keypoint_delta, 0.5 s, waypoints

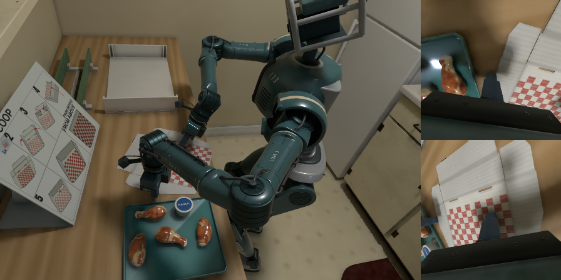R -25 721 717, -41 88 -24, 18 34 92, 0. L -87 725 512, -1 100 -3, 19 3 98, 0. Base. Camera 737, 8 68 73, 99 -12 0

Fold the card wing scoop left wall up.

R500508500503502499503501499 L500490504504499509502500500 B500500500
